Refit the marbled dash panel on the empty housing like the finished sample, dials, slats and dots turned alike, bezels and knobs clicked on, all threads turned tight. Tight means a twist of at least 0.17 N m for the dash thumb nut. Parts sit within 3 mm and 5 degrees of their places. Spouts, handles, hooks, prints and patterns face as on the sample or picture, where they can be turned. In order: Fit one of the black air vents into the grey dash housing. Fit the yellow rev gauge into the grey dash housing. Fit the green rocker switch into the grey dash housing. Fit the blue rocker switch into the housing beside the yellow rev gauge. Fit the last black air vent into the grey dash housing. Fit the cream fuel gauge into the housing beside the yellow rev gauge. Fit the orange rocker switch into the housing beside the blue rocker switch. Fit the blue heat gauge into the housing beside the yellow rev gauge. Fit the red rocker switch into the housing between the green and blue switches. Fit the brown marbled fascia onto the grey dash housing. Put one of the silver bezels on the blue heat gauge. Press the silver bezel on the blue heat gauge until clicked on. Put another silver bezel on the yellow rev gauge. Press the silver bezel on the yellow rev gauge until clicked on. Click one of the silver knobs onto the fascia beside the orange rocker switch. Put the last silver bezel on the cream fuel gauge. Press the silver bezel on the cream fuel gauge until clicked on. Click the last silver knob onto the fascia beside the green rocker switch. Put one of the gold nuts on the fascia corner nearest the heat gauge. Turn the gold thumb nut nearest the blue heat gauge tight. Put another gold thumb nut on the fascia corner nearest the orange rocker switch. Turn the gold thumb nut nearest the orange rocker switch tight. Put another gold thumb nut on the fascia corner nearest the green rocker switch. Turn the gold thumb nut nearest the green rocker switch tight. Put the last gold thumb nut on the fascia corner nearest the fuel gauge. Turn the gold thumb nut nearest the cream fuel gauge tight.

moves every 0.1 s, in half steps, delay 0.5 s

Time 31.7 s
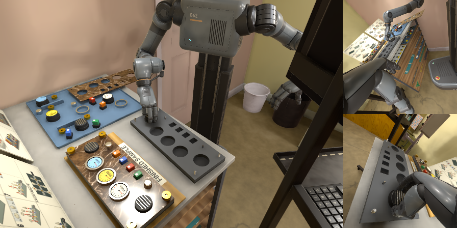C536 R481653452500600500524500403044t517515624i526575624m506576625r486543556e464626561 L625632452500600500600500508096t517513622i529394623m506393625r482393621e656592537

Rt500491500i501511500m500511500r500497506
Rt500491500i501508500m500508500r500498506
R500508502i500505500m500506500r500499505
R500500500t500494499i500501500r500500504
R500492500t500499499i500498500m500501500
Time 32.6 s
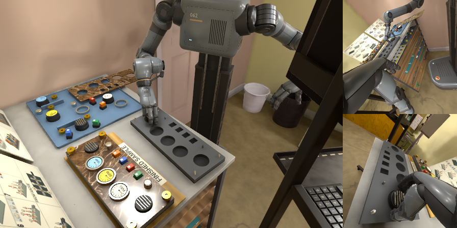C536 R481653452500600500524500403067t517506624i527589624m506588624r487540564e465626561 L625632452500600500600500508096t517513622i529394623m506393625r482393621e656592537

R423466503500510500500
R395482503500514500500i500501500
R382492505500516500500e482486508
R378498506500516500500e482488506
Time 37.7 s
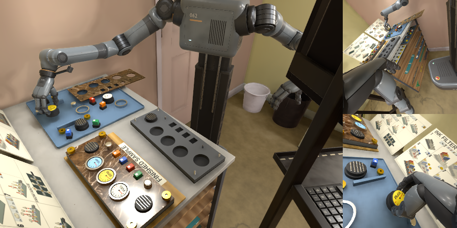C536 R369645456500600500475500403043t516516624i526575625m506576625r487540559e438604541 L625632452500600500600500508096t517513622i529394623m506393625r482393621e656592537

R620500465500466498500
R618500465500466498500
R618498465500466498500
R620500465500466498500
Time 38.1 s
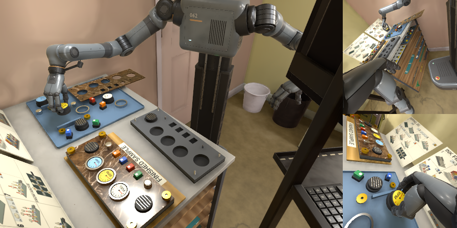C536 R388640451500600500493500400043t516516624i526575625m506576625r487542558e440606545 L625632452500600500600500508096t517513622i529394623m506393625r482393621e656592537

R618500465498466500500e519518478
R618498465498468500500
R618498465500468498500
R618498465500466498500
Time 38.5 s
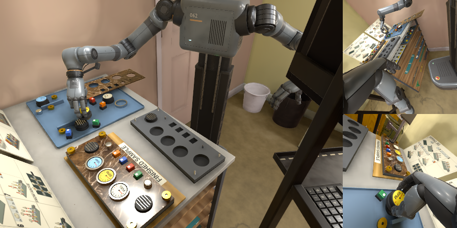C536 R414640443499600500517501402043t516516624i526575625m506576625r487542557e443611545 L625632452500600500600500508096t517513622i529394623m506393625r482393621e656592537

R618498465500466498500
R618500467500468500500
R618500467500468500500
R618498467498468498500
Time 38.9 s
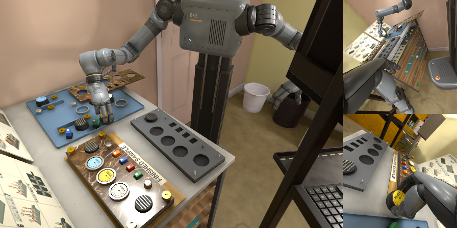C536 R440640436500600500541500409043t516516624i526575625m506576625r487542557e447614541 L625632452500600500600500508096t517513622i529394623m506393625r482393621e656592537

R616498466498468498500
R605500468500470500500
R594504474500474500500e532500448
R576512480500480500500
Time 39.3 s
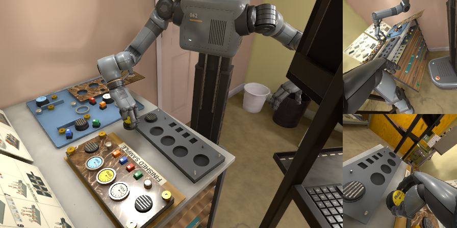C536 R465640429499600500562501422043t516516624i526575625m506576625r487542557e450615532 L625632452500600500600500508096t517513622i529394623m506393625r482393621e656592537

R557520484498484500500
R533522491498490498500
R513522497500496498500
R502514498t503519496r500501499
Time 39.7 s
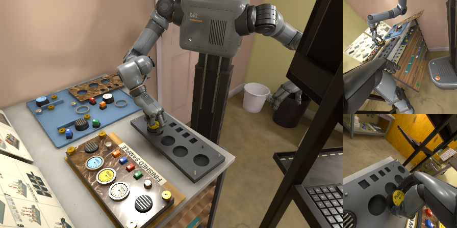C536 R489640421500600500579501438043t516516624i526575625m506576625r487542557e455615520 L625632452500600500600500508096t517513622i529394623m506393625r482393621e656592537

hold
hold
hold
hold
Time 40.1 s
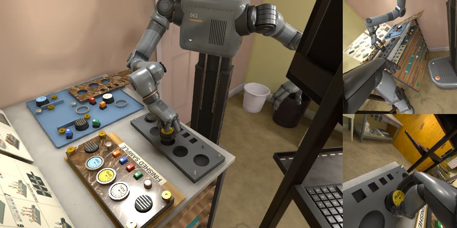C536 R500644419500600500585500447043t516516624i526575625m506576625r487542557e460616514 L625632452500600500600500508096t517513622i529394623m506393625r482393621e656592537

hold
hold
R500500502
hold
hold
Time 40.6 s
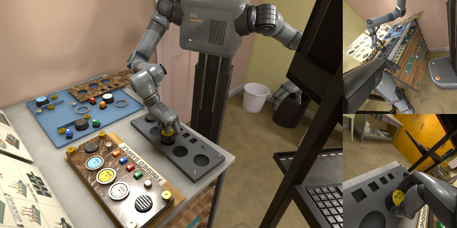C536 R500646418500600500585500447043t517517623i526575625m506576625r486543556e461616513 L625632452500600500600500508096t517513622i529394623m506393625r482393621e656592537

hold
R501502496509498504500
R501506494519498508500
R502510492
R504510493506500501500t501518497
R504508493
R504504493498500500500
R501506496496500499500
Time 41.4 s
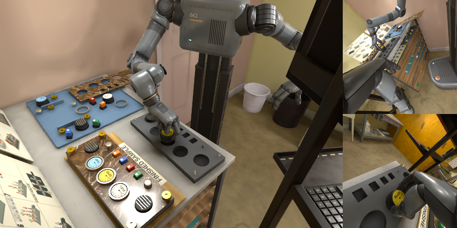C536 R500646419499600503585502447043t517517623i526575625m506576625r486543556e461615512 L625632452500600500600500508096t517513622i529394623m506393625r482393621e656592537

R500510502492500498500
R498518508487500495500
R496522509485500495500
R496514507489500495500
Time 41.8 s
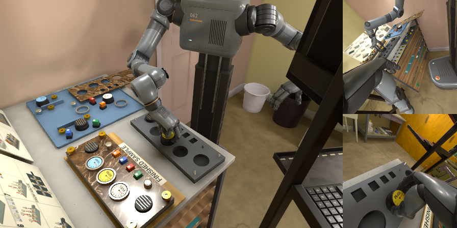C536 R500648417497599510585508448043t517517623i526575625m506576625r486543556e462613508 L625632452500600500600500508096t517513622i529394623m506393625r482393621e656592537

hold
R500502502500500500500
hold
Rt501514498i500493499m500493498
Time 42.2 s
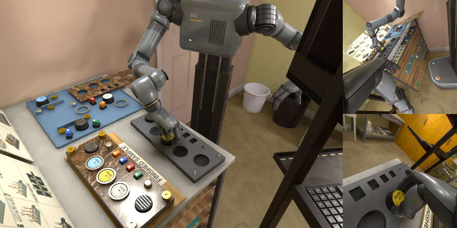C536 R500651417498600504585503447043t517516623i526575625m506576625r486543556e462615511 L625632452500600500600500508096t517513622i529394623m506393625r482393621e656592537

Rt500505500i500498500m500498500
R500500500t500499500i500501500m500501500
R500498500t500499500i500501500m500501500
Rt500498500i500502500m500502500
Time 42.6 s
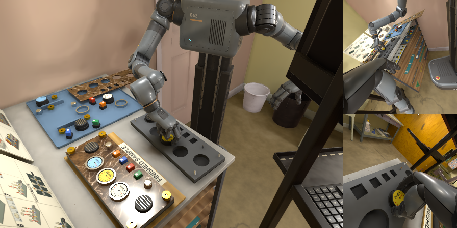C536 R500652418500600499585499447043t517516623i526575625m506576625r486543556e462617514 L625632452500600500600500508096t517513622i529394623m506393625r482393621e656592537

R500496500t500498500i500502500m500502500
R500490500t500495500i501507500m500506500r500499502
R500480500r500499505
R500470500r500499505
R500466500502500500500r500499505
R500468500r500499505
R500480500t501500500r500499504
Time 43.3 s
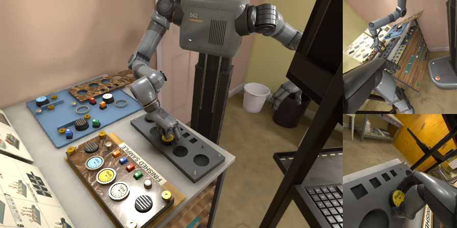C536 R500652418500600499585499447048t516514624i526578625m506579625r486543556e462617514 L625632452500600500600500508096t517513622i529394623m506393625r482393621e656592537

Rr500499503
hold
hold
R485490503500498500500t500505500i500496500m500495500
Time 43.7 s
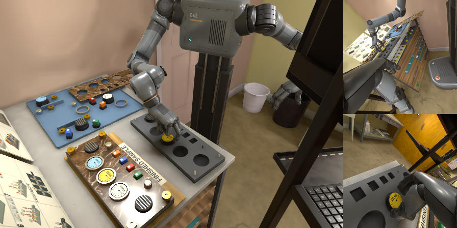C536 R500646418500600500585500447058t516510624i527584625m506584625r487542562e461616513 L625632452500600500600500508096t517513622i529394623m506393625r482393621e656592537

R467482509
R443486518500496500500t500505500i500496500m500494500
R418496527500494500500t500504500i500495500m500494500
R397500532500494500500t500504500i500495500
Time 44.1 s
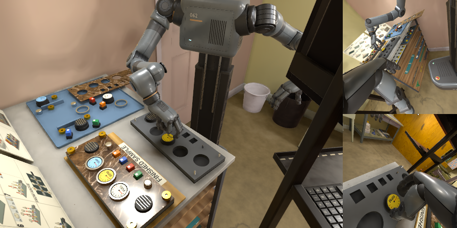C536 R500644418500600500585500447058t517509624i527584625m506584625r487540566e460615512 L625632452500600500600500508096t517513622i529394623m506393625r482393621e656592537

R384502536500494500500t500504500
R379502539502492500500m500498499
R379500539502492500500t500508499i500495499m500496498r500500498
R377500538500492500500t500501500i500499500m500501500r500500501
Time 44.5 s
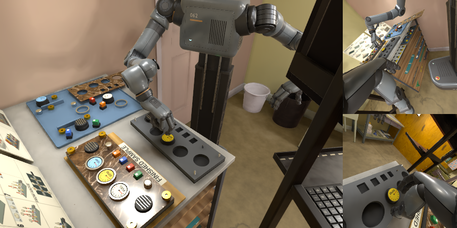C536 R491641420500600500586500449048t517514624i527580625m506578625r487540566e457614514 L625632452500600500600500508096t517513622i529394623m506393625r482393621e656592537

R377500536500492500500r500500501
R379500537502492500500
R381500537502492500500
R392502533500494500500
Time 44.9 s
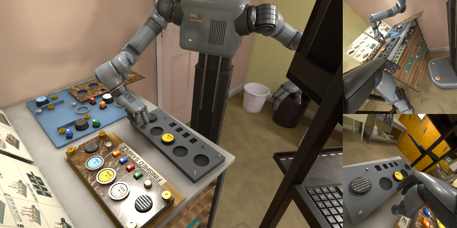C536 R466641428500600500589500454040t517518624i526575625m506574625r487540566e449611522 L625632452500600500600500508096t517513622i529394623m506393625r482393621e656592537

R408506529500494502500
R432514522
R454518514502496500500
R474522508
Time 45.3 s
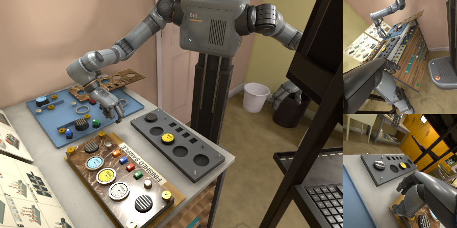C536 R440641436500600500591500459039t517520624i526574625m506575625r487540567e442605526 L625632452500600500600500508096t517513622i529394623m506393625r482393621e656592537

R489520502
R496514499
hold
R500502502
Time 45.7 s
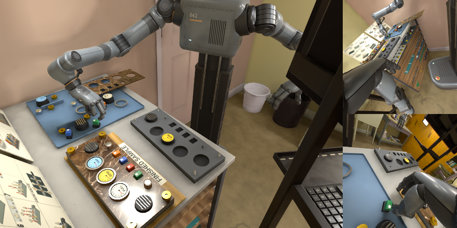C536 R422643442500600500593500463039t517519624i526574625m506575625r487540567e438600526 L625632452500600500600500508096t517513622i529394623m506393625r482393621e656592537

hold
hold
hold
R502510500500496500500t500505500i499494500m500494500
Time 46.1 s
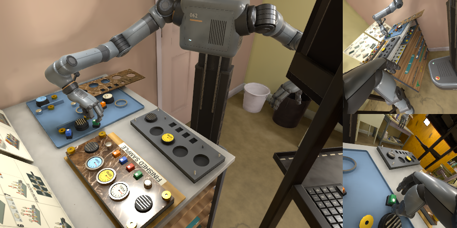C536 R419647442501600500593500464039t517519624i526574625m506575625r487540567e438599524 L625632452500600500600500508096t517513622i529394623m506393625r482393621e656592537

R505522503500494500500
R505528503500494500500t500505500i499494500m500494500
R502528500t500504500i499494500m500494500
R500516500t500504500i499494500m500494500
Rt500504500i499493500m500494500
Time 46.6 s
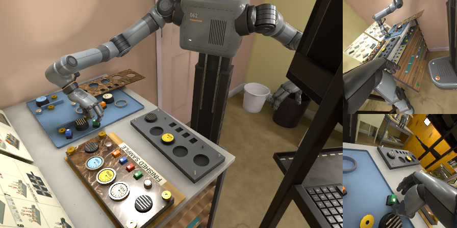C536 R419647443500600500593500464039t517519624i526574625m506575625r487540567e438599524 L625632452500600500600500508096t517513622i529394623m506393625r482393621e656592537

R500500500t500501500i500498500m500494500
Rt500499500i500499499m500494500
Rm500494500
Rm500494499
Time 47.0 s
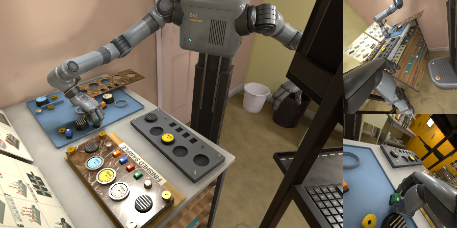C536 R420652443500600500594500467026t517525624i525567625m506568625r487540567e439600523 L625632452500600500600500508096t517513622i529394623m506393625r482393621e656592537

Rm500494500
Rt500505499i500498500m500498499
Rt501512497i500495499m500497498r500500498
Rt501517496i499492498m500494496r500500497
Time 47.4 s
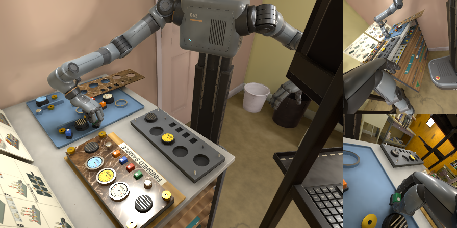C536 R420653443500600500594500467020t517526624i525564625m506560625r487540567e439600523 L625632452500600500600500508096t517513622i529394623m506393625r482393621e656592537

R500494500i499491497
R500488500i499490497r500500497
R500476500t502514496i499489497r500500497
R504466501r500500497
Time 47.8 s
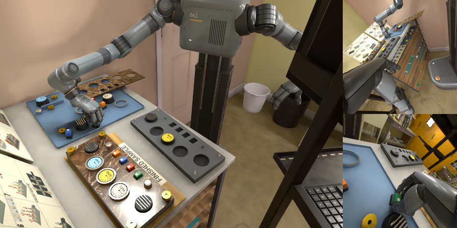C536 R420653443500600500594500467017t517525624i525564625m506554625r487540567e439600523 L625632452500600500600500508096t517513622i529394623m506393625r482393621e656592537

R519452496500496500500r500500497
R543446489500492500500
R579458479500484500500r500501497
R608478473500478500500
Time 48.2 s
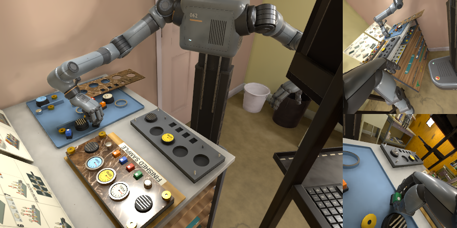C536 R420652443500600500594500467013t516529623i525564625m506552623r487540564e439600523 L625632452500600500600500508096t517513622i529394623m506393625r482393621e656592537

R624492468500476500500
R626498467500474500500r500501499
R628500467500474498500i499488496m500497499
R626500469500474498500r500501499
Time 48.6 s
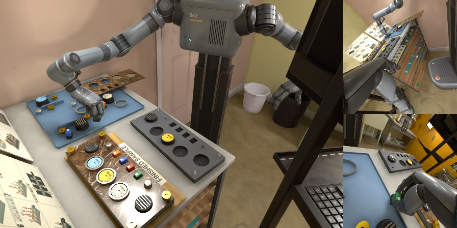C536 R424643442500600500595500470013t517529623i525564625m506552623r487540560e438599524 L625632452500600500600500508096t517513622i529394623m506393625r482393621e656592537

R626500469500474500500r500501499
R626500469500474500500
R628500469498476498500
R626500469498476498500t502515496
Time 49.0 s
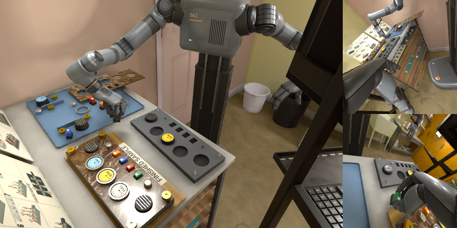C536 R449640436499600500599501487013t517529623i525564625m506552623r487541558e443603520 L625632452500600500600500508096t517513622i529394623m506393625r482393621e656592537

R626498469500474500500t502514496
R623498470500474500500t503515496
R617500471500476500500t503518495i499487496m500496498
R604504474498480500500t503520494i499486495m500495498e554478449
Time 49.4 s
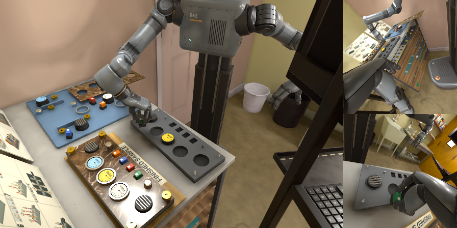C536 R477640429499600501600501507013t516529623i525564625m506552624r486543556e451605510 L625632452500600500600500508096t517513622i529394623m506393625r482393621e656592537

R584510480498484500500t503521494i499485495e534468458
R560518487498488498500e518466467
R532522493498492498500e513480480
R513522497e508496493
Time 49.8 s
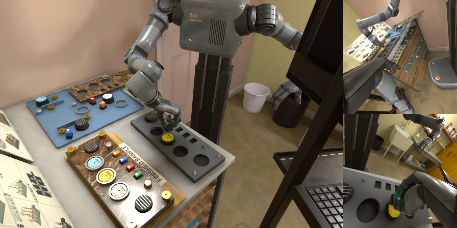C536 R504640422500600501597500526013t517529623i525564625m506552624r486543556e463604497 L625632452500600500600500508096t517513622i529394623m506393625r482393621e656592537

R504516499t503517494i499486495m500497498e504502499
Rt502514496i499487496m500499499e500502500
hold
R500500500500500500500t502514496
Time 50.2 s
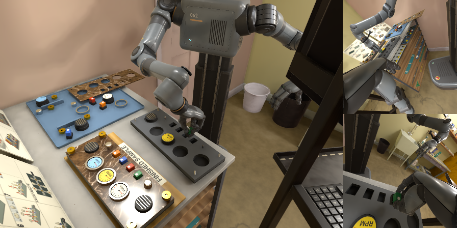C536 R523642417500600500593500538012t517530623i525564625m506552624r486543556e471597487 L625632452500600500600500508096t517513622i529394623m506393625r482393621e656592537

hold
hold
hold
R504500499504500511500e507484487
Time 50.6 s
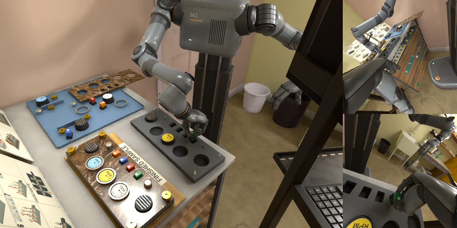C536 R524646417500600500592500539012t517530623i525564625m506552623r486543556e473597486 L625632452500600500600500508096t517513622i529394623m506393625r482393621e656592537

R509500498508502520500e512466474
R511500498511502525500t502515496m500498500
R511502498511502525500t502514496m500499500
R506504499507502516500
R502506500
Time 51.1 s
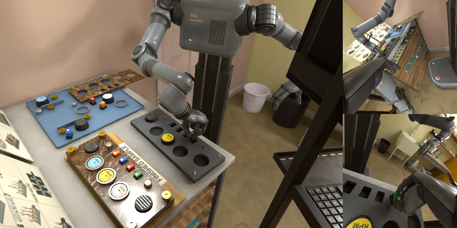C536 R524646417499600500592501539012t517530623i525564625m506552624r486543556e473597486 L625632452500600500600500508096t517513622i529394623m506393625r482393621e656592537

R500508500
R502508500
R506506499
R510504500
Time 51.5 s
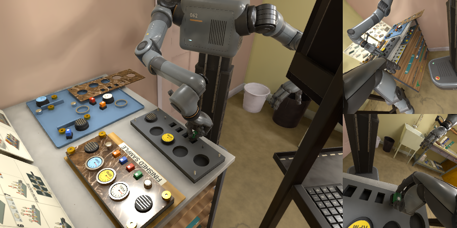C536 R526646416482598508591514538013t517529623i525564625m506552624r486543556e478591481 L625632452500600500600500508096t517513622i529394623m506393625r482393621e656592537

R508502500
R504504501
R498508502499500494500t503515496i499486495
R493512503499500485500t503517495i499485495m500498499
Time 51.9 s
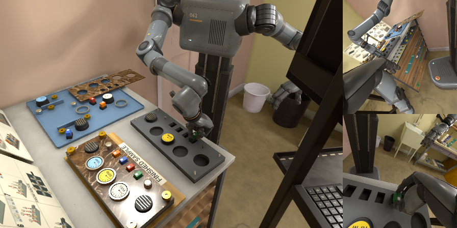C536 R526648416481598508591514538013t517529623i525564625m506553624r486543556e479590480 L625632452500600500600500508096t517513622i529394623m506393625r482393621e656592537

R489514502497500477500t503519494i499484494m500497499
R487516501496500470500t503521493m500497499
R489518502497500477500
R492518500499500487500i499484494
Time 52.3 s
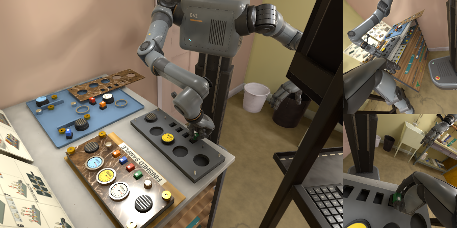C536 R527649416481598508591514538013t517529623i525564625m506552624r486543556e480590480 L625632452500600500600500508096t517513622i529394623m506393625r482393621e656592537

R496512501t503517495i499485495m500499500
R498508500500500498500t503518494i499483494m500498499
Rt503519494m500497499
hold
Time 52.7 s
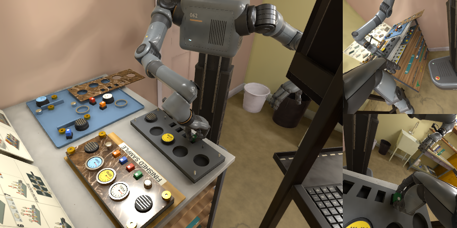C536 R526651416498600506593499538012t517530623i525564625m506552624r486543556e477594483 L625632452500600500600500508096t517513622i529394623m506393625r482393621e656592537

Rt502515496i499487496m500498499
R500504500t501505499i500495499m500499500
R500500500t500499500i500501500m500501500
R500500500t500499500m500502500
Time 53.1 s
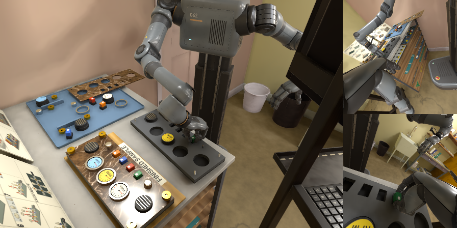C536 R525652417502600506592496538012t517530623i525565625m506552624r486543556e476596484 L625632452500600500600500508096t517513622i529394623m506393625r482393621e656592537

Rt500499500i500502500m500503500
R500496500t500498500i500502500m500503500
R500490502t500495500i501505500m500508501r500499502
R498480502t500489500i501510500m500518500r500499505
R494470501500502500500i501508499m500519500r500497506
R482462500500508500500t500495500i500503499r500498506
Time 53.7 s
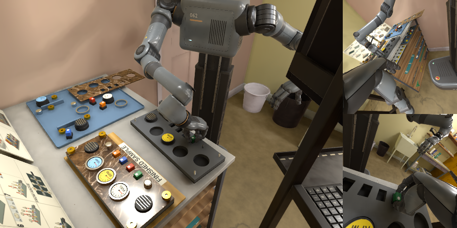C536 R525652417502600506592496538015t517528623i525566625m506552624r486543556e476596484 L625632452500600500600500508096t517513622i529394623m506393625r482393621e656592537

R463460502502516500500t500500501r500499505
R429468505502530500500t500501500i500499500r500500504
R400480508502544500500e418510554
R381492510502552502500
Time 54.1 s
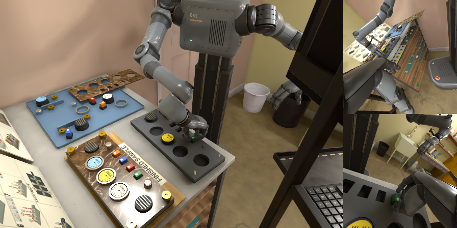C536 R525650417502600506592496538027t517523623i526572625m506562624r487542558e475595484 L625632452500600500600500508096t517513622i529394623m506393625r482393621e656592537

R375498511500556502500
R375500509500556502500
R375500509502554502500
R375500509502554502500
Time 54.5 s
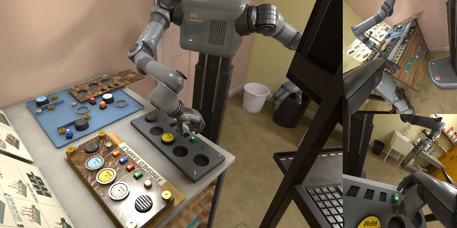C536 R517642417502600506596496526040t517518624i526575624m506575624r487540565e467596488 L625632452500600500600500508096t517513622i529394623m506393625r482393621e656592537

R375502509500556502500
R375500511500556502500
R375500511500556502500
R375500509500556502500e470488553
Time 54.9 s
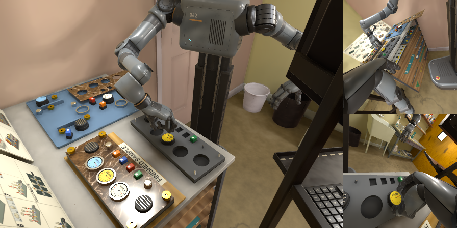C536 R491641419503600505599497486040t517519623i526575624m506575624r487540566e450598504 L625632452500600500600500508096t517513622i529394623m506393625r482393621e656592537

R377500510502556502500
R375500511501556504500
R375500509499556504500
R377502510499554504500
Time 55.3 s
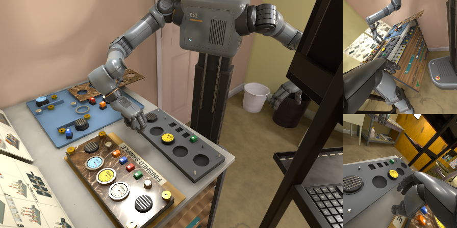C536 R464641421504600504585499447040t517519623i526575624m506575624r487540566e441599518 L625632452500600500600500508096t517513622i529394623m506393625r482393621e656592537

R379500510499554504500
R387502510499550504500
R400504508499546504500
R421512507499536504500
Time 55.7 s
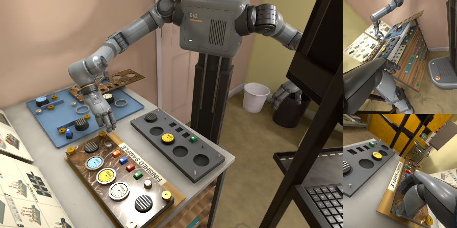C536 R437641423504600503555500417040t517519623i526575624m506575624r487540566e435596528 L625632452500600500600500508096t517513622i529394623m506393625r482393621e656592537

R440520503499528504500
R465524500499516504500
R485522501500506502500
R498516502
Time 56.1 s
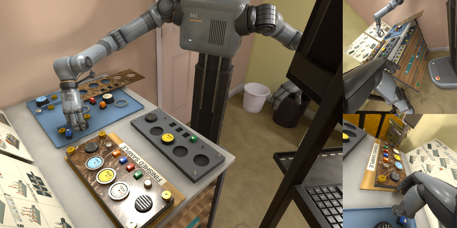C536 R411641425502600501518500402040t517519623i526575624m506575624r487540566e433595532 L625632452500600500600500508096t517513622i529394623m506393625r482393621e656592537

R500508500
hold
R500500500500502500500
hold
